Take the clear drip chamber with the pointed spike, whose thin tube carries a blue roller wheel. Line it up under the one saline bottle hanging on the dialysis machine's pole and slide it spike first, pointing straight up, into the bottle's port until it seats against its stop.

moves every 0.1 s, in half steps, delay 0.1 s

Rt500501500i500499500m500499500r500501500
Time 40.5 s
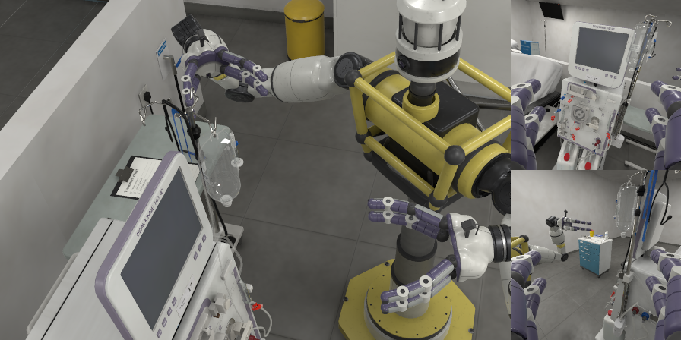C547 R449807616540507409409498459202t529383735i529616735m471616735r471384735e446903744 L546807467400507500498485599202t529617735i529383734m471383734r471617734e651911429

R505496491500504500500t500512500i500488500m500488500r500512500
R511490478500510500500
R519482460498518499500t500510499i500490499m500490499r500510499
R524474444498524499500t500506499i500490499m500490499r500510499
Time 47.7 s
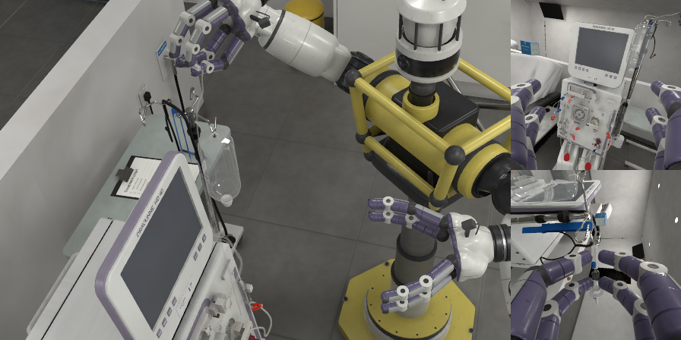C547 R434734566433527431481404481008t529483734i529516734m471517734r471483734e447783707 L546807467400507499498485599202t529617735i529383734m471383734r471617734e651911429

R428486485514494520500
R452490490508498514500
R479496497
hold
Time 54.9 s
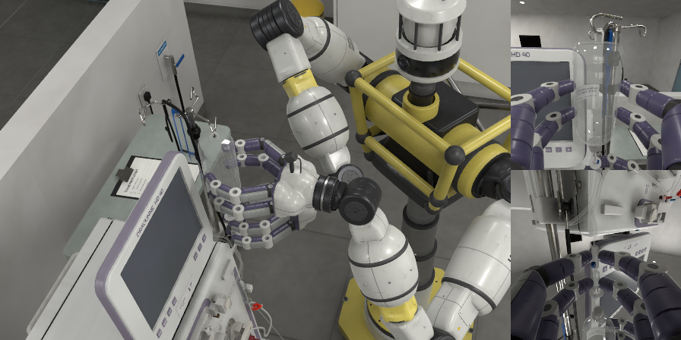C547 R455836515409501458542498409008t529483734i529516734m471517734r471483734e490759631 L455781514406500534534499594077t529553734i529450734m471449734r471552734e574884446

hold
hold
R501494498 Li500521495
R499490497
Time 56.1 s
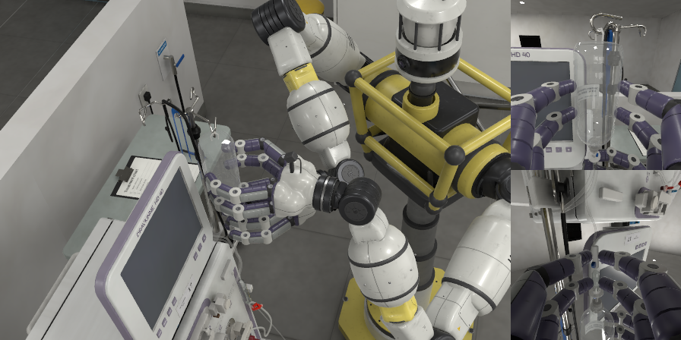C547 R455828514409501458542498409008t529483734i529516734m471517734r471483734e491757634 L455781514406500534534500594076t529553734i529451734m471450734r471551734e574884446

R500484500 L500502500
R500488500 L500504500
R500490500 L500506500
R500486500 L500508500
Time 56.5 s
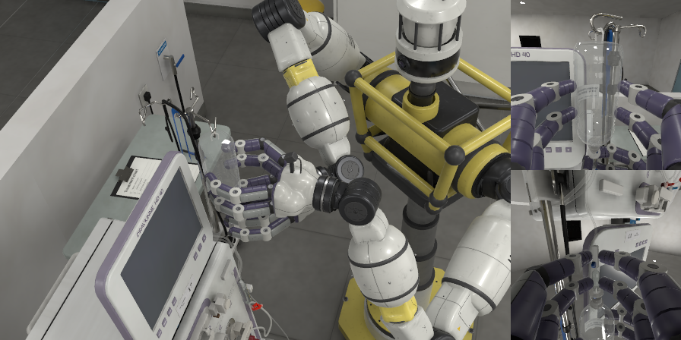C547 R455826514409501458542498409008t530483734i529516734m471517734r471483734e492756636 L455781514406500534534499594076t530553734i529451734m471450734r471551734e574884446

R501484498 L500510500
R500482500i500479490m500478490 L500512500
R500478500 L498514499498500499500
R502476501 L499516502
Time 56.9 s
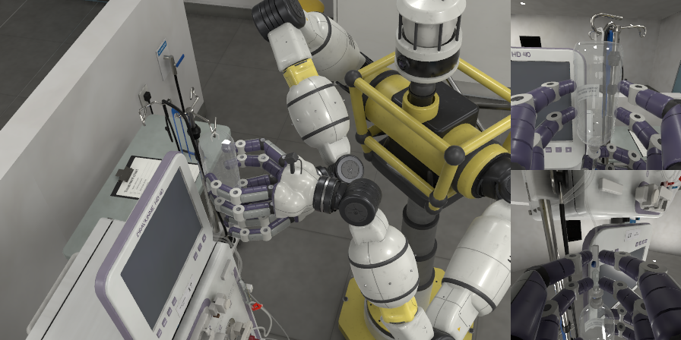C547 R455826514409501458542498409008t530483734i529517734m471517734r471483734e492755636 L455781513406499534534499594076t530553734i529451734m471450734r471551734e574885446

hold
hold
hold
hold
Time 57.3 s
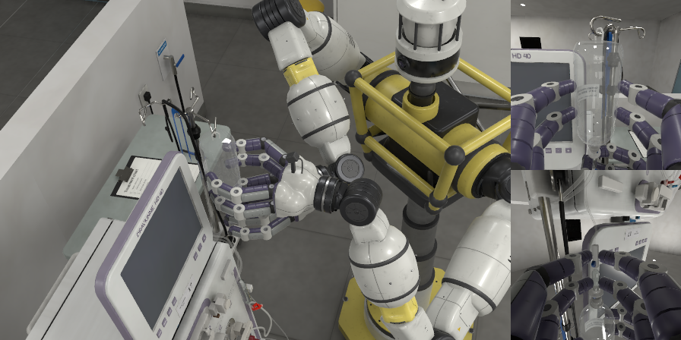C547 R455825514409501458542498409008t530483734i529516734m471517734r471483734e492755637 L455780514406499534534499594076t530553734i529451734m471450734r471551734e574885446

R500490500 L496518500
R500496500 L496514500
R500502500 L496510500
R502508501 L497504501
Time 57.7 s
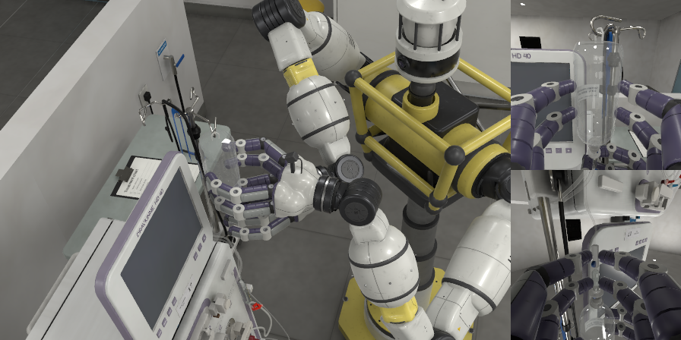C547 R455825514409501458542498409008t530483734i529516734m471517734r471483734e492755636 L455780513406499534534499594076t530553734i529451734m471450734r471551734e574884446

R503510502
R502512501
L500500500
hold
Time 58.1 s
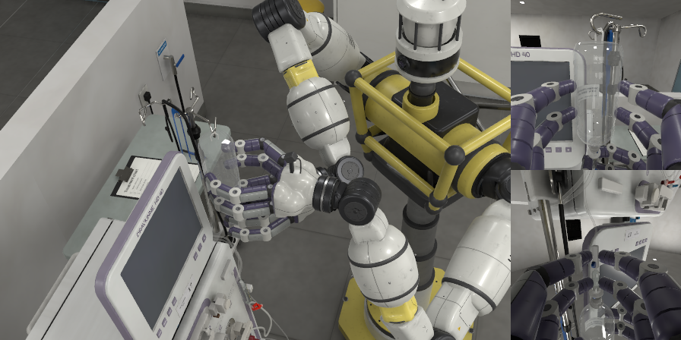C547 R455826514409500458542498409008t530483733i529516734m471517734r471483734e492756636 L455781514406500534534499594076t530553734i529451734m471450734r471551734e574884446

R502508501
hold
hold
hold
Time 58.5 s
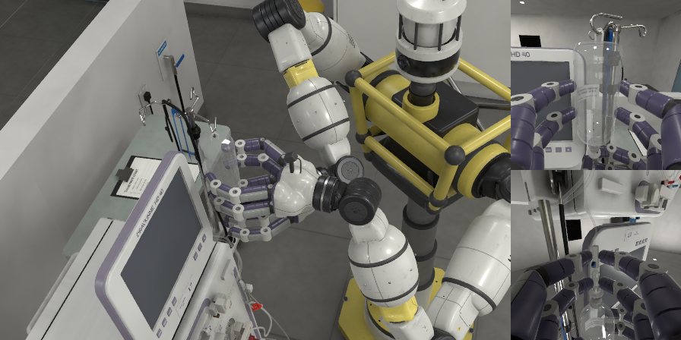C547 R455826514409500458542498409008t530483733i529516734m471517734r471483734e492756636 L455781514406500534534499594076t530553734i529451734m471450734r471551734e574884446

Rt500507497i500488495m500488495r500513495 Lt500492499i500512498m500512498r500487498
Rt500501500i500499500m500499500r500501500 Lt500499500i500501500m500501500r500499500
Rt500498500i500502500m500502500r500498500 Lt500502500i500498500m500498500r500502500
Rt500496500i500503500m500503500r500496500 Lt500504500i500497500m500497500r500503500
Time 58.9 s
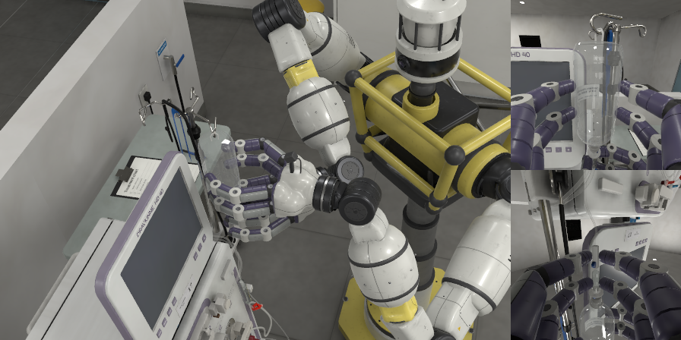C547 R455826514409500458542498409010t530482734i529518734m471518734r471481735e492756636 L455781514406500534534499594079t530554734i529450734m471448734r471553735e574884446

Rt500491500i500509500m500509500r500491500 Lt500508500i500489500m500491500r500509500
Rt500488500i500512500m500512500r500488500 Lt500515500i500482500m500484500r500515500
Rt500492500m500509500r500491500 Lt500509500i500487500m500488500r500512500
Rr500496500 Li500494500r500505500
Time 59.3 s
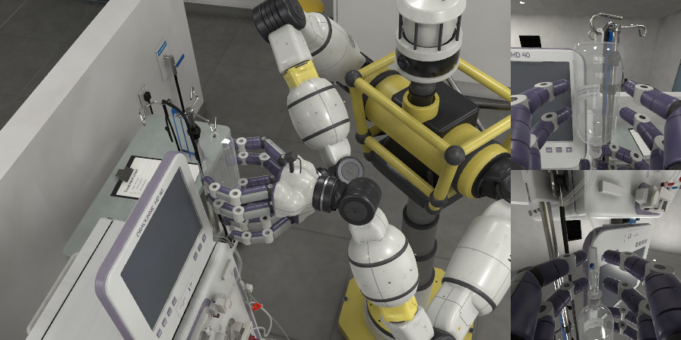C547 R455827514409500458542498409032t530471734i529528734m471528734r471471735e492756635 L454780514406500534534500594106t530567734i529435734m471436734r471565735e574884446

Lt500499500
hold
R505500503 L505500499t500508500i500492500m500491500r500508500
R514500508502498501500 L518500492
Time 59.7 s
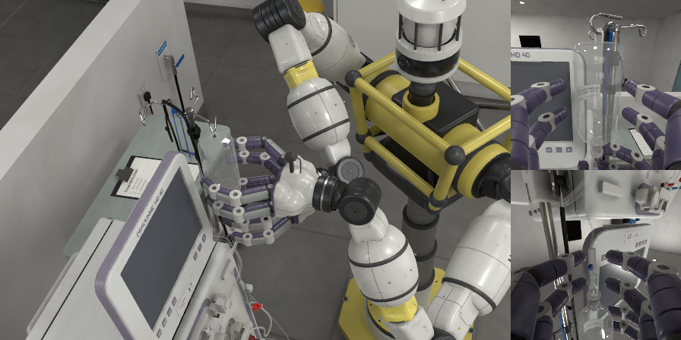C547 R455827514409501458542498409036t530470734i529531734m471530734r471469735e492756635 L454780514406500534534500594109t530567734i529433734m471433734r471567735e574884446

R527500514502494501500 L536500486
R540500519500492500500 L552500482
R549500524500492500500 L563500479e534508478
R552500526500492500500 L571498475
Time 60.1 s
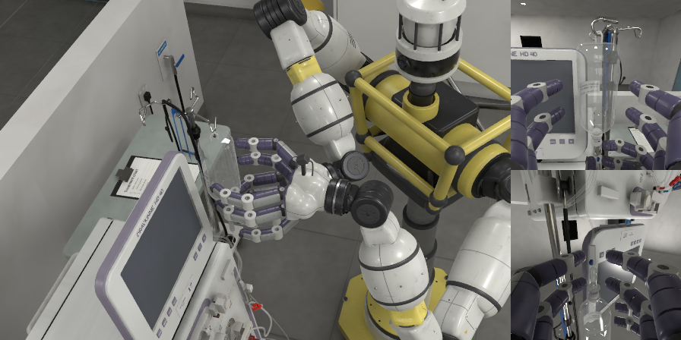C547 R461827517411500454546499411036t530470734i529531734m471530734r471469735e493754638 L463781511406500534534500594124t530575734i529426734m471425734r471575735e578885443

R555500528500492500500t500500501 L574500474
R559498530500492500500 L577498471
R555500528500492500500e506488513 L574498474
R545500522501494498500 L559498479
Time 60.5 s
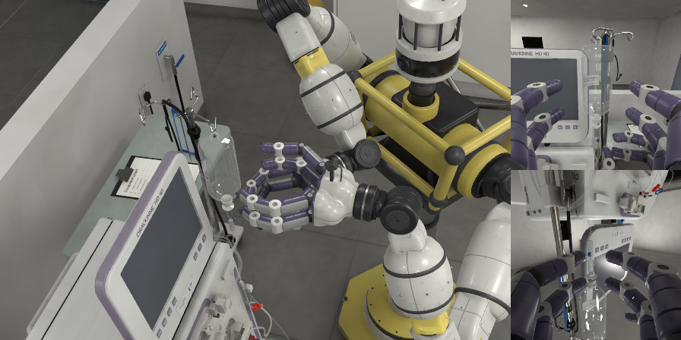C547 R473827523415500448552499415036t530469735i529531734m471530734r471469735e496751642 L478780505406499533533500594124t530575734i529425734m471425734r471575735e588887437

R528502516 L537502485
R512500507500500500500 L516502493
hold
hold
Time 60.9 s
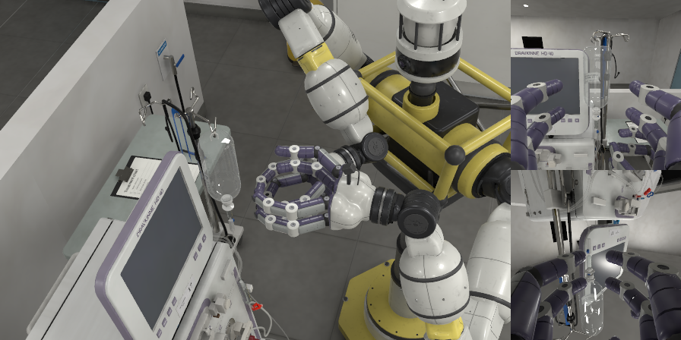C547 R479827525416501445555499416036t530470735i529531734m471530734r471469735e496749643 L485781503406500534534500594124t530575734i529425734m471425734r471575735e594888434

hold
L502498501
hold
L500500500
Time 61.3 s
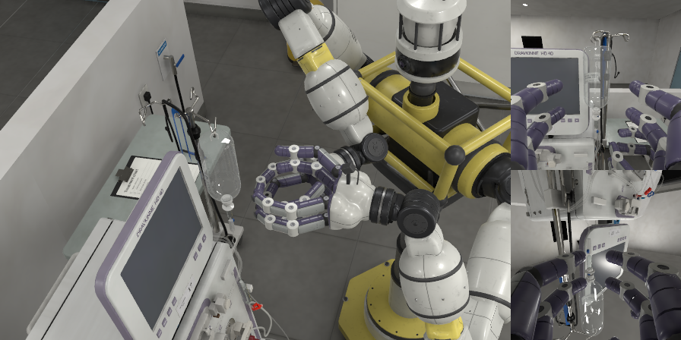C547 R479827525416501446554499416036t530470735i529531734m471530734r471469735e496749643 L485780503406500534534500594124t530575734i529425734m471425734r471575735e594887434

R500500500
hold
hold
hold
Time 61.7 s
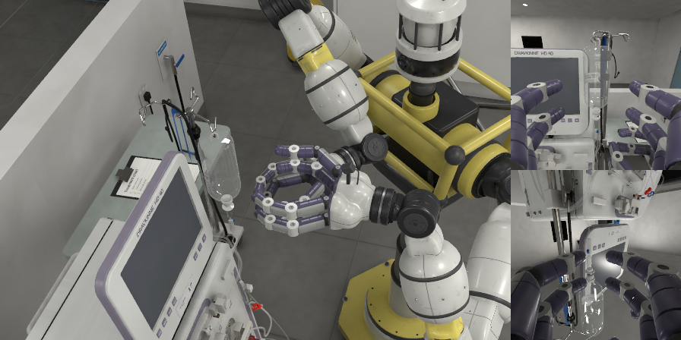C547 R479827525416501446554499416036t530470735i529531734m471530734r471469735e496749643 L485780503406500534534500594124t530575734i529425734m471425734r471575735e594887434

hold
hold
hold
hold
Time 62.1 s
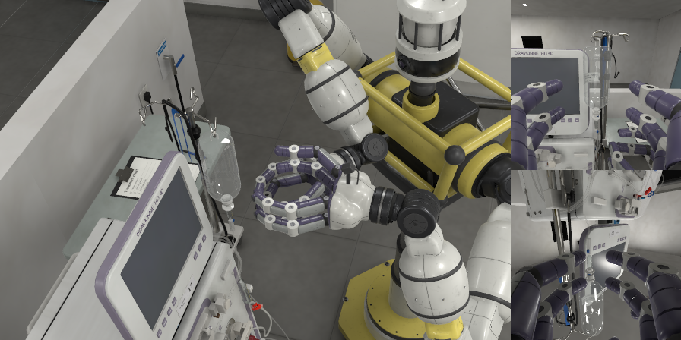C547 R479827525416501446554499416036t530470735i529531734m471530734r471469735e496749643 L485780503406500534534500594124t530575734i529425734m471425734r471575735e594887434

done
